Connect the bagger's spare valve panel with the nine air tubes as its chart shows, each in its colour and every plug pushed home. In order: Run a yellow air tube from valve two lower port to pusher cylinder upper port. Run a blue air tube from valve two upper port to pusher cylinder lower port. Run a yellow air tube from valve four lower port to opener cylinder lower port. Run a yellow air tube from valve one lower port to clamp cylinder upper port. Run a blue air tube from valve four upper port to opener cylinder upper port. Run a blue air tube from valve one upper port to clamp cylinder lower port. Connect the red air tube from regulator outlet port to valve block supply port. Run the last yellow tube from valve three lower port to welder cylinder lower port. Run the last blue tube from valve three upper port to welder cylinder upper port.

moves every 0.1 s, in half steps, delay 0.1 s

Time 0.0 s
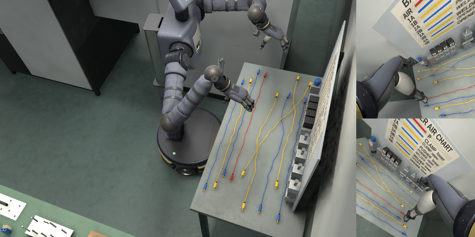C555 R531812480500600500597500476096t515488623i521606624m504606625r487607622l472604602e454819465 L583816565500600500403500524096t515512623i521394624m504394625r487393622l472396602e572804643

hold
B500500498
B500500492
B500500484
B500500477
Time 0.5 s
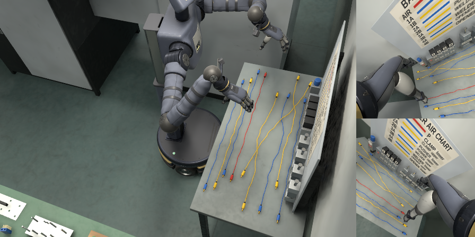C555 R528812479500600500596500474096t515488623i521606624m504606625r487607622l472604602e451819465 L582816563500600500404500526096t515512623i521394624m504394625r487393622l472396602e573804640

R497500498 B500500470
B500500462
L498500499 B500500455
B500500450
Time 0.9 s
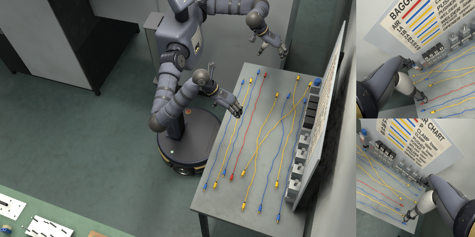C555 R513812471500600500593500463096t515488623i521606624m504606625r487607622l472604602e435820467 L577816549500600500407500537096t515512623i521394624m504394625r487393622l472396602e576804627

R497500500 B500500444
L498498499 B500500438
B500500433
B500500430
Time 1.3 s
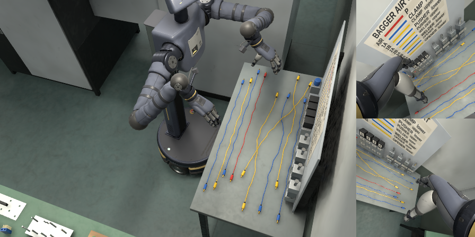C555 R487812464500600500584500446096t515488623i521606624m504606625r487607622l472604602e410820474 L564816528500600500416500554096t515512623i521394624m504394625r487393622l472396602e578804605

L497500500 B500500426
B500500423
R497498500 B500500420
B500500419
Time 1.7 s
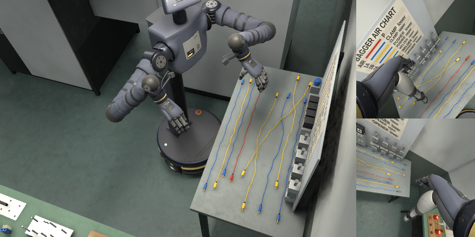C555 R453812461500600500569500428096t515488623i521606624m504606625r487607622l472604602e381820489 L543816506500600500430500572096t515512623i521394624m504394625r487393622l472396602e575804577

R499500502 B500500418
B500500418
B500500418
B500500419
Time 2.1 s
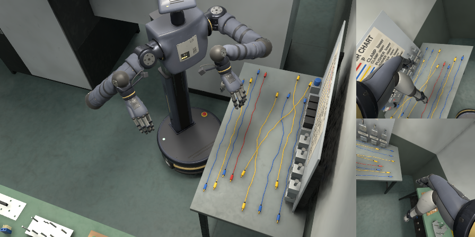C555 R417812468500600500549500413096t515488623i521606624m504606625r487607622l472604602e355820513 L515816488500600500451500587096t515512623i521394624m504394625r487393622l472396602e564804549

B500500421
B500500424
B500500428
B500500432
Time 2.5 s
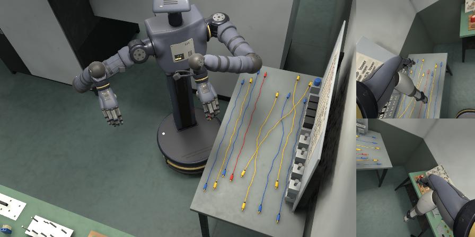C555 R386812482500600500527500404096t515488623i521606624m504606625r487607622l472604602e336820540 L486816478500600500472500596096t515512623i521394624m504394625r487393622l472396602e548804526

B500500436
B500500441
B500500447
R503500500 B500500453
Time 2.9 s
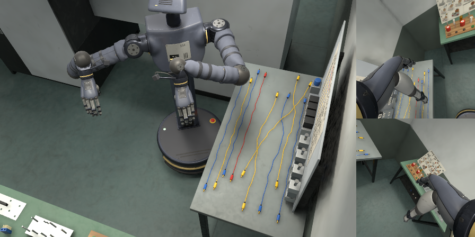C555 R365812497500600500509500400096t515488623i521606624m504606625r487607622l472604602e326820564 L463816475500600500491500600096t515512623i521394624m504394625r487393622l472396602e532804511

L503500500 B500500460
R503498500 B500500467
B500500474
L504500501 B500500481
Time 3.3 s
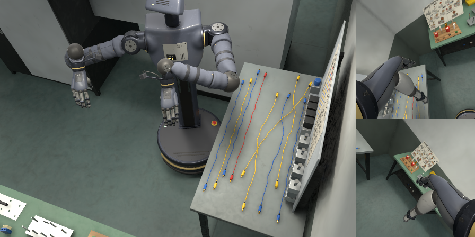C555 R354812508500600500498500400096t515488623i521606624m504606625r487607622l472604602e322820578 L449816476500600500501500600096t515512623i521394624m504394625r487393622l472396602e522804504

R501500498 B500500489
R502500497 L503500500 B501500496
R504500498 B510500499
B525500500
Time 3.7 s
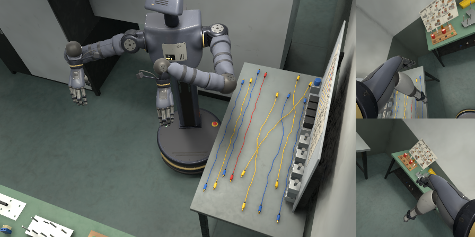C555 R352811509500600500496500400096t515488623i521606624m504606625r487607622l472604602e322820580 L447816476500600500503500600096t515512623i521394624m504394625r487393622l472396602e520804501

B540500501
B549500501
B552500501
B547500501
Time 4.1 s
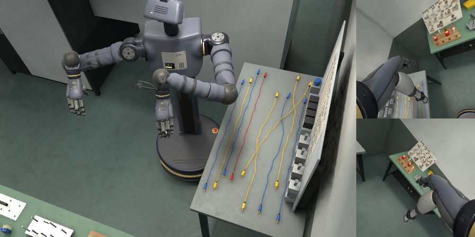C555 R352812487500600500496500400096t515488623i521606624m504606625r487607622l472604602e321820560 L446817453500600500503500600096t515512623i521394624m504394625r487393622l472396602e519804481

B536500500
B521500500
B507500501
B500500506
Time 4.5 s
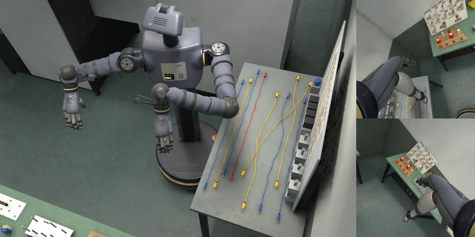C555 R352812476500600501497501400096t515488623i521606624m504606625r487607622l472604602e321819549 L446817443500600501503499600096t515512623i521394624m504394625r487393622l472396602e519804471

B499500514
B500500524
R504502491 L504504491 B500500532
B500500539
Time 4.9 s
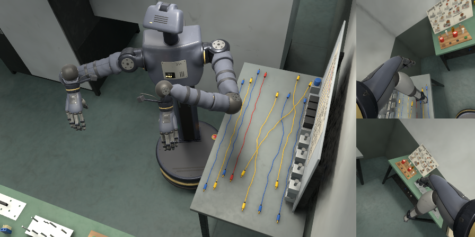C555 R358812471500600500503500400096t515488623i521606624m504606625r487607622l472604602e323819540 L454816443500600500496500600096t515512623i521394624m504394625r487393622l472396602e526804475

L504500501 B500500545
B500500551
R500498503 B500500558
L503500500 B500500563
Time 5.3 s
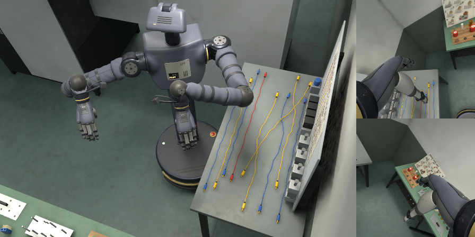C555 R375812456500600500519500402096t515488623i521606624m504606625r487607622l472604602e329819519 L475816445500600500481500598096t515512623i521394624m504394625r487393622l472396602e540804487

B500500568
R504500498 L503500500 B500500572
B500500576
B500500578
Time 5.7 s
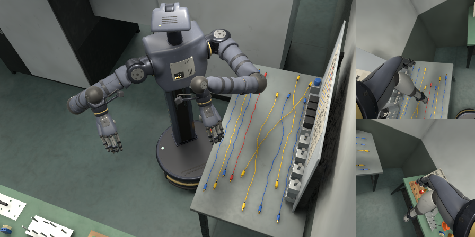C555 R403812440500600500540500408096t515488623i521606624m504606625r487607622l472604602e344819492 L503816451500600500460500592096t515512623i521394624m504394625r487393622l472396602e557804507

B500500580
B500500581
B500500582
L502500501 B500500581
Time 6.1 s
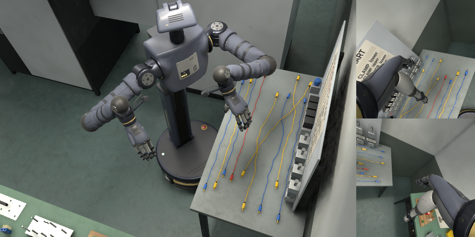C555 R438812431500600500561500421096t515488623i521606624m504606625r487607622l472604602e367819466 L532816466500600500439500579096t515512623i521394624m504394625r487393622l472396602e571804533

B500500580
B500500577
B500500574
B500500570
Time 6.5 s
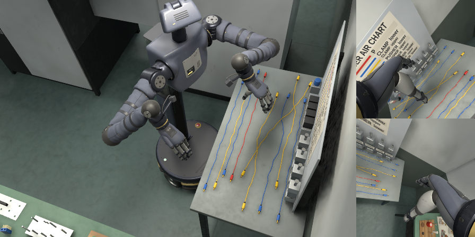C555 R472812430500600500578500438096t515488623i521606624m504606625r487607622l472604602e395819448 L555816486500600500422500562096t515512623i521394624m504394625r487393622l472396602e577804561

B500500566
B500500561
B500500555
L498500499 B500500549
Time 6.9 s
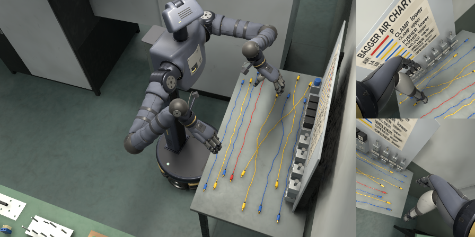C555 R499812435500600500589500454096t515488623i521606624m504606625r487607622l472604602e420819438 L570816506500600500411500546096t515512623i521394624m504394625r487393622l472396602e577804584

R497498500 B500500542
B500500535
B500500527
R498500499 L498498499 B500500519
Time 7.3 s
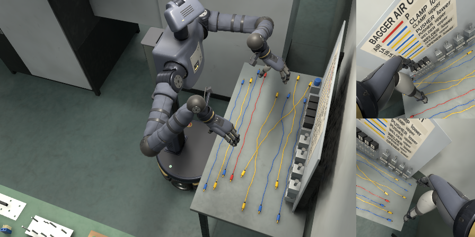C555 R514812440500600500593500464096t515488623i521606624m504606625r487607622l472604602e435819435 L577816519500600500407500536096t515512623i521394624m504394625r487393622l472396602e575804597

B500500511
R496500499 L497500498
hold
L498500499
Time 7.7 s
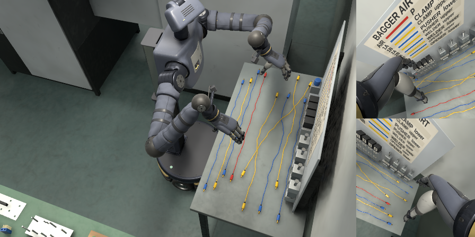C555 R516812441500600500594500466096t515488623i521606624m504606625r487607622l472604602e439819434 L577816521500600500406500534096t515512623i521394624m504394625r487393622l472396602e574804599

hold
hold
hold
R500506500e500506500 L500506500e500506500
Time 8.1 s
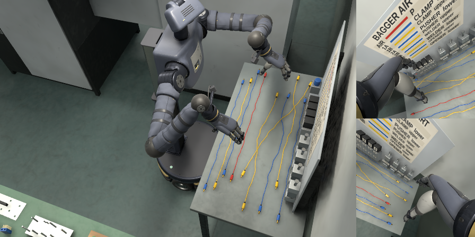C555 R516812441500600500594500466096t515488623i521606624m504606625r487607622l472604602e438819434 L577816521500600500406500534096t515512623i521394624m504394625r487393622l472396602e574804599

R500520500e500520500 L500520500e500520500
R500536500e502538501 L500536500e500536500
R500544500e506550502 L500546500e500542503
R500540500e504544501 L500540500e500538503
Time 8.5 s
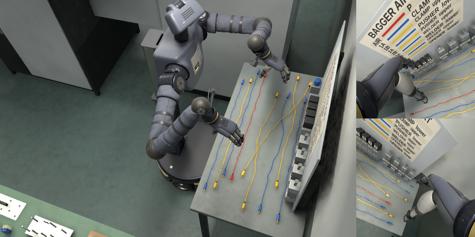C555 R516819441500600500594500466096t515488623i521606624m504606625r487607622l472604602e439827434 L577824521500600500406500534096t515512623i521394624m504394625r487393622l472396602e574811599

R500538500e500538500 L502538501e500538500
R499538502e500538500 L499538502e500538500
R499534502e498534499 L499534502e500536500
R500524500e494518498 L500522500e500528497
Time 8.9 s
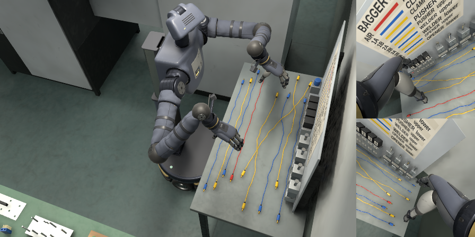C555 R516827441500600500594500466096t515488623i521606624m504606625r487607622l472604602e439836434 L577832521500600500406500534096t515512623i521394624m504394625r487393622l472396602e574819599

hold
hold
hold
hold
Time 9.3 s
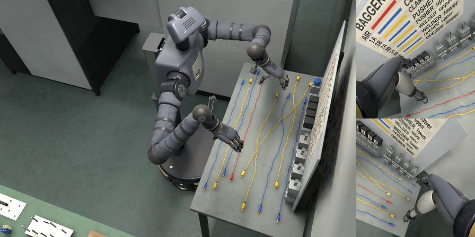C555 R516828441500600500594500466096t515488623i521606624m504606625r487607622l472604602e438836434 L577833521500600500406500534096t515512623i521394624m504394625r487393622l472396602e574821598

hold
hold
Li499500500m500513500r500505501
Li496500500m500539491r500528499l501515506
Li495500500m501556468r501560478l505546502
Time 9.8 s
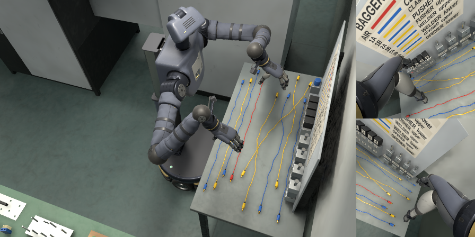C555 R516828441500600500594500466096t515488623i521606624m504606625r487607622l472604602e438836434 L577833521500600500406500534096t515512623i521394624m504402625r487396622l472396602e574821599

Li495500500m502546454r502559452l507563478
Lm502523460r504534447l506547454
Lm501506479l504519457
Lr500500488l500500479
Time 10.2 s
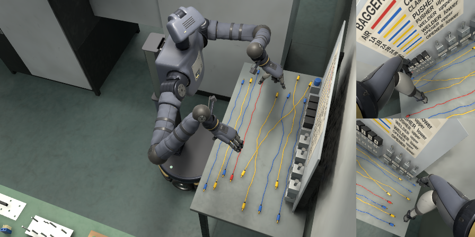C555 R516828441500600500594500466096t515488623i521606624m504606625r487607622l472604602e438836434 L577833521500600500406500534072t515512623i515395624m506456578r490460572l479463573e574821599

Ll500498495
Lm500500499l501500498
Ll501500498
Ri499500500m500491500r500498500
Ri497500500m500470494r500475500l501490505
Ri495500500m501447474r501445484l504460505
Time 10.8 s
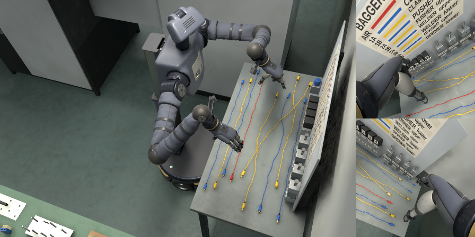C555 R516828441500600500594500466096t515488623i521606624m504601625r487605622l472604602e438836434 L577833521500600500406500534072t515512623i515395624m506456574r490460566l479461560e574821599

Ri495500500m502449453r502441459l507438483
Rm502470457r502462446l506448457
Rr501487462l503475456
Rr501498484l500497473
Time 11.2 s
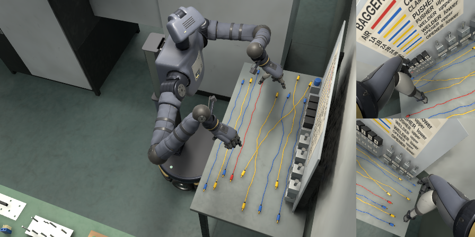C555 R516828441500600500594500466072t515488623i515605624m506544578r489540575l479538577e438836434 L577833521500600500406500534072t515512623i515395624m506456574r490460566l479461560e574821599

Rr501500496l500500493
Rm500500499l501500498
Rl501500498
Rl501500498
Rl500501499
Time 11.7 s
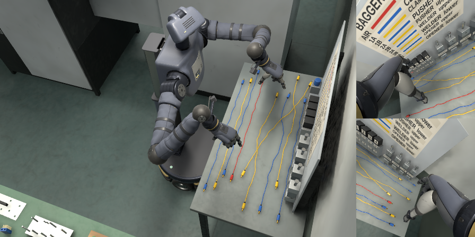C555 R516828441500600500594500466072t515488623i515605624m506544574r491540566l479539560e438836434 L577833521500600500406500534072t515512623i515395624m506456574r490460566l479461560e574821599

Rl500501499
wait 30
R513514499496500502500t500505502i500489502 L513514516504500498500t500495502i500511502e505488523
R526530499490500503500t500512502i500483502 L526528533508502496500t500488502i500517502e510472549
R538542498485500504500t500511501i500484501 L538540549512502494500t500489501i500516501e511468567
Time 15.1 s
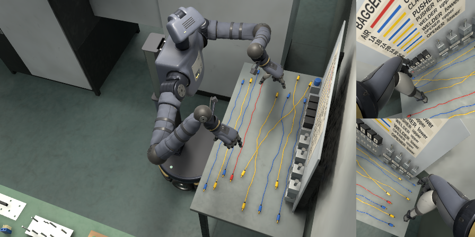C555 R518832441498600496594500466061t515493624i515595626m506544574r491540566l479539560e438835434 L580836524502600503406500534062t515507624i515405626m506456574r490460566l479461560e575818604

R546550498484500506500t500512500i500489500 L544546559515502493500t500488500i500511500e507464569
R542550496485500504500t500509500i500489500e500472497 L540544553513502495500t500491500i500511500e503468561
R538546495486500502500t500511500i500488500e529516494 L535538544512502497500t500489500i500511500e503492544
R538542495488498503500t500511500i500489500e546540494 L533536540513502495500t500489500i500511500e503508537
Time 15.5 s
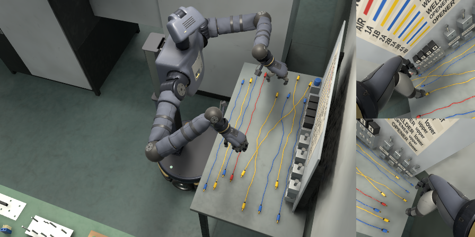C555 R527843440494599485594500466040t515507625i515580626m506544574r491540566l479539559e439832433 L589846536506599513407501536040t515493625i515420626m506456574r490460566l479461560e576813617

R546552494484498506500t500510500i500488500 L541546549515502493500t500490500i500512500e503516541
R553564494481500506500t500510500i500489500 L550554560516504492500t500490500i500511500e501520550
R558566497480500508500t500509500i500494500 L553558567517504493500t500491500i500506500
R557566496478500507500t500510500i500496500 L552558569517502493500t500490500i500504500
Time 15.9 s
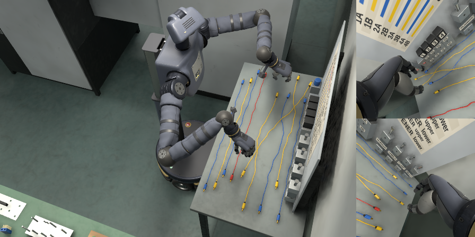C555 R538855438490596472594501466021t515519625i515567626m506544574r491540566l479539559e453843434 L599857549512596525408501538021t515481625i515433626m506456574r490460566l479461560e576817627

R556568493478500507500t500501499i500496499 L553558567519502491500t500499499i500505499
R555570492478500507500t501512497i502484496m500500498r500500498l500500499 L551558566519504491500t501487497i502516496m500500498r500499498l500500498
R556570493478500507500t500505500i499500500m500499500r499500500l500499500 L551558566519504491500t500495500i500501500m500500501r500499500l500500499
R556572493480498508500t500511498i501492498m500500499r500500499l500500499 L551560566519502491500t500489498i501508498m500500499r500500499l500500499
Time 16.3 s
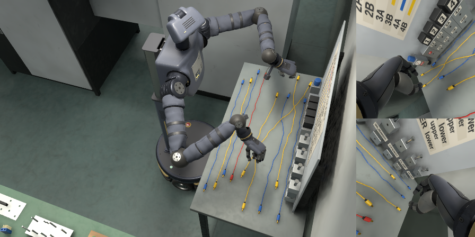C555 R551871436485589457594500466006t516529623i516557624m506544573r490540565l479539559e465853437 L611870565518590539409501541006t516471623i516443624m506456573r490460565l479461559e575823637

R556572493481498506500t499497501i499508502m500500501r500500501l500500501 L553560567517502493500t499501501i499492502m500500501r500500501l500500501
R555572492479500505500t499498501 L553560567516502492500
R553572491481500506500 L550560565517504490500
R553570491482500504500 L548564564519504491500
